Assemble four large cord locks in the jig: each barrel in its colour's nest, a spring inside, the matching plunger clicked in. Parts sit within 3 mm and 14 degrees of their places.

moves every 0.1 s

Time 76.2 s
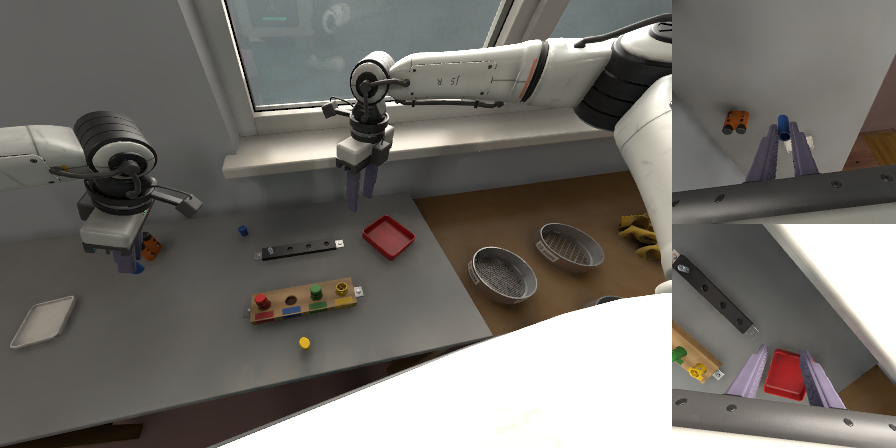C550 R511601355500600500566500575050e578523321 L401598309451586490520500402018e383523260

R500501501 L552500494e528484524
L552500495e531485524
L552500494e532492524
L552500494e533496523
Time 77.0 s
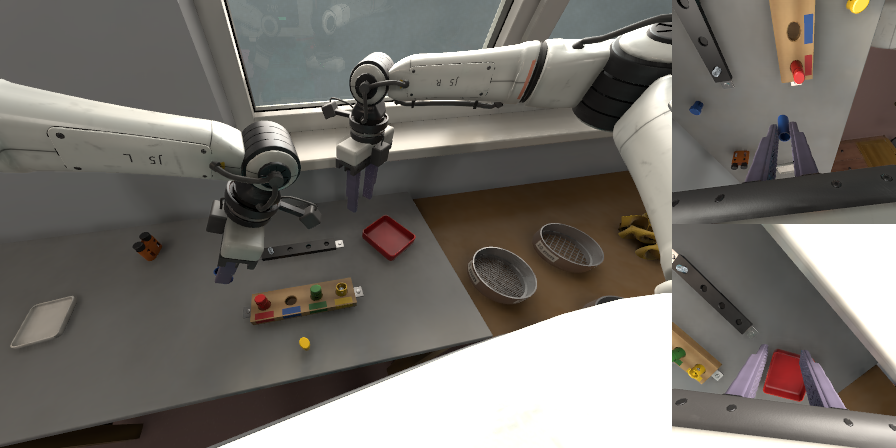C550 R511601355500600500566500575050e577523321 L447598304450586490519500402018e413515280

L552502494e540505514
L551506495e542508513
L546514495
L536524496
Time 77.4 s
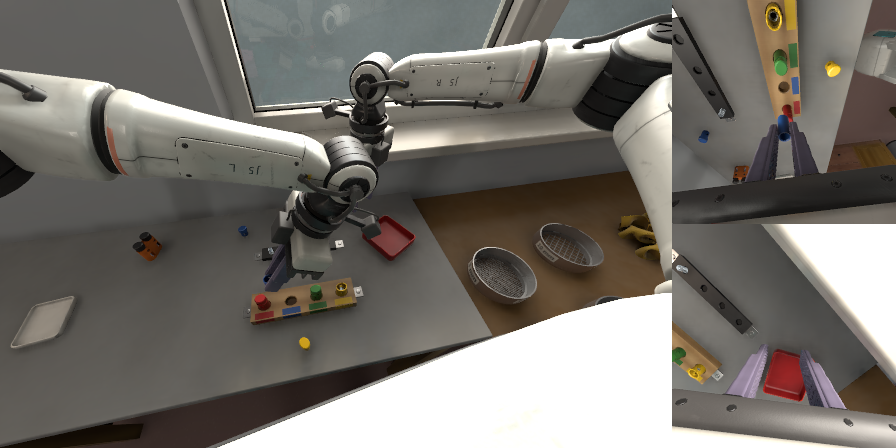C550 R511601355500600500566500575050e577523321 L468602301450586490519500402018e432519286

L523529498
L512526499
L504518500500501499500
L501508500
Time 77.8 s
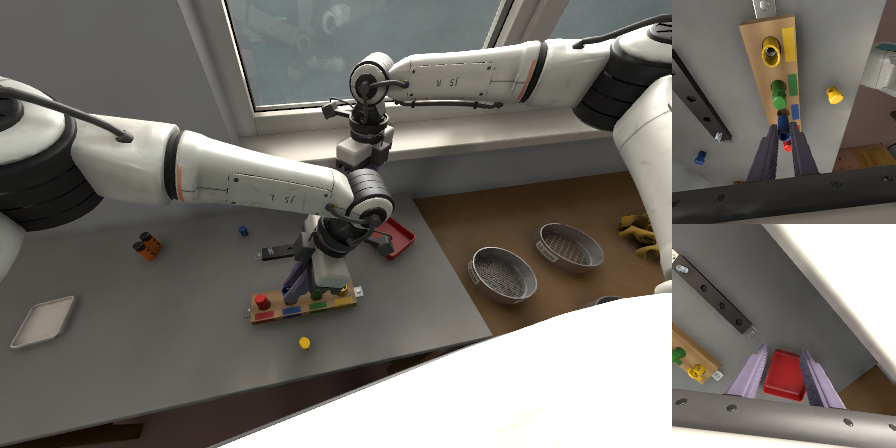C550 R511601355500600500566500575050e578523321 L473612301450586490519500402018e439526288

hold
hold
hold
L499503500
L499507499
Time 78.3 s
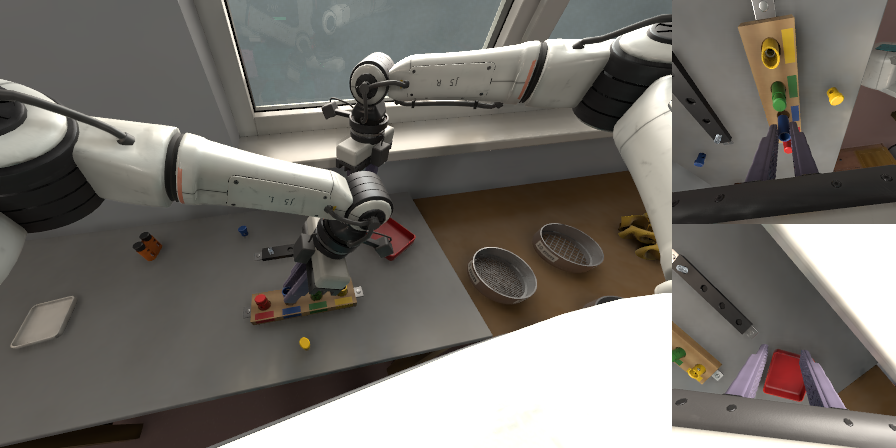C550 R511601355500600500566500575050e578523321 L473613301451587491519500402018e439526288

L500509499500499500500
L500509500
L500510500
L500509500
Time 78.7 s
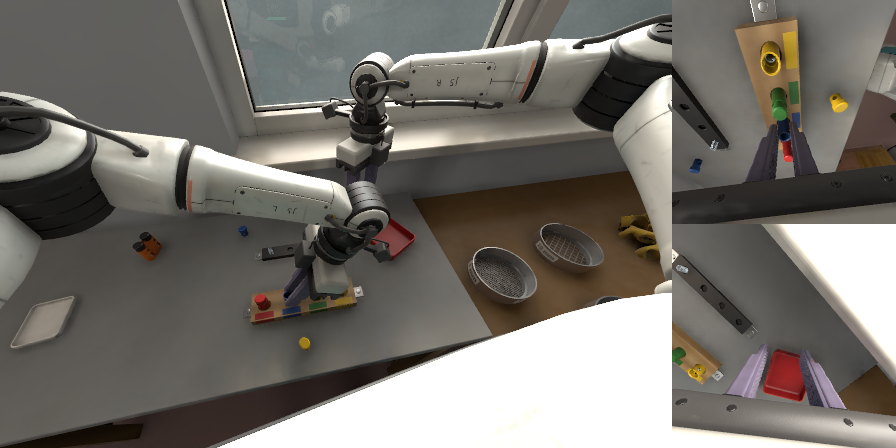C550 R511601355500600500566500575050e578523321 L473617301451587490520500402018e440529289

L500505500
hold
L500500500
hold
L500500500500500500518
hold
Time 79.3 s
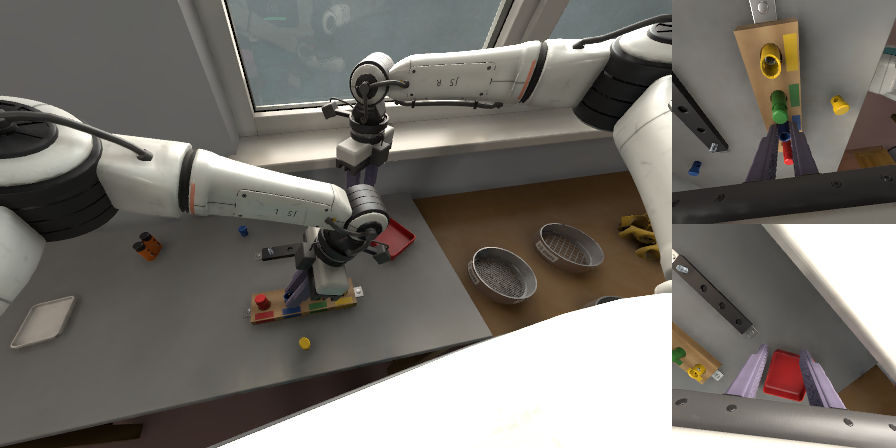C550 R511601355500600500566500575050e578523321 L473618301451587490519500402018e440529289

hold
hold
R501499500 L500498500
R509494499 L500487500
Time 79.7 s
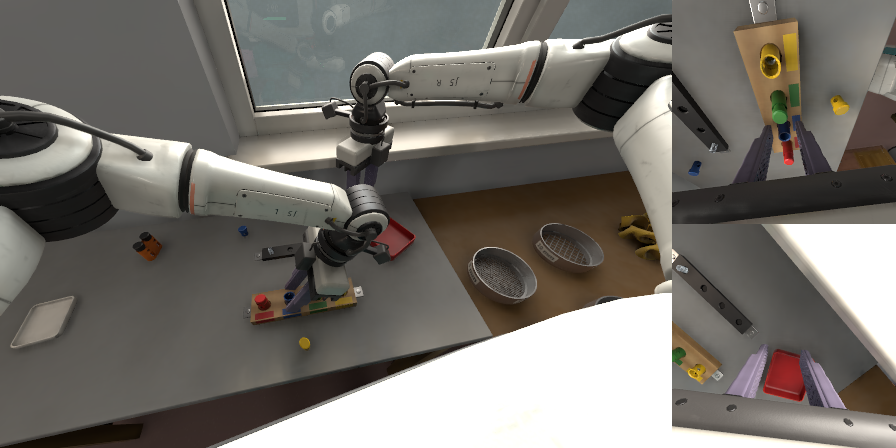C550 R512601355500600500566500575050e578523321 L473618301451587490519500402036e440529289

R521489498 L499477502500500499500
R536492497 L495477510501500495500
R544499496 L489483521502500491500
R536506497 L484491530502500489500
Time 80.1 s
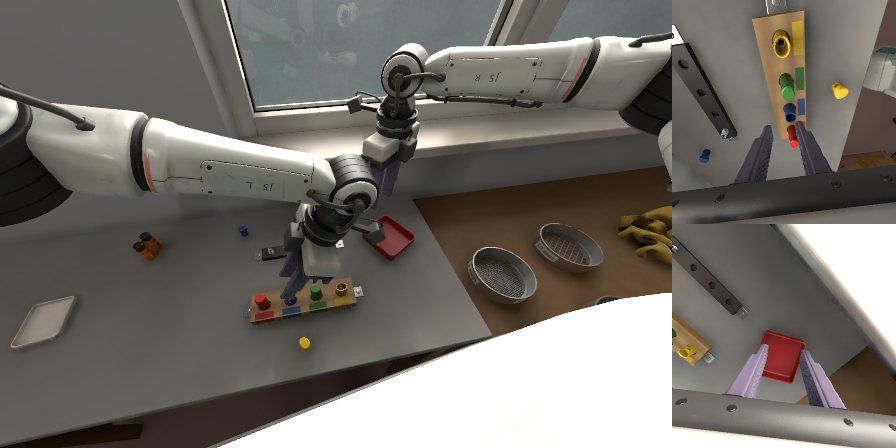C550 R526598354500600500566500575050e590523316 L470609306458590492519500402036e432523287

R522510498 L482496534502500488500
R509508499 L481499535502500487500
R502503500 L480502536503500487500
L481507535503500487500
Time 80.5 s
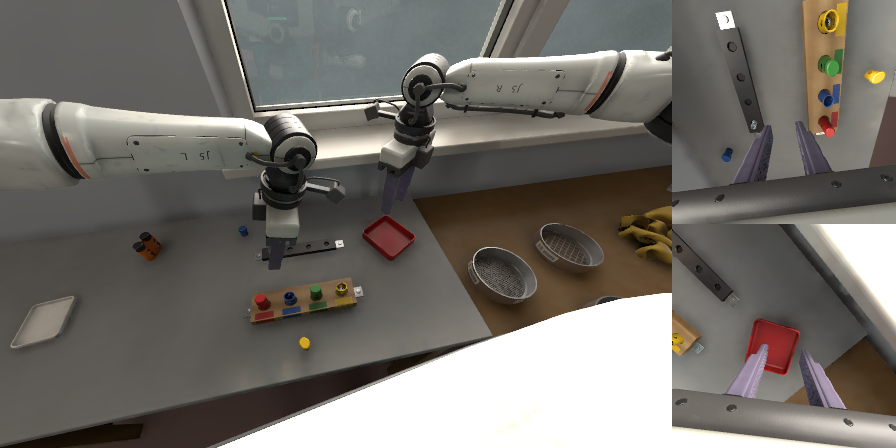C550 R531601353500600500566500575050e595525314 L462608321476597495519500402036e417525284

L483514532503500487500
L487521525503501488500
L491526517503501489500
L495523509502500491500
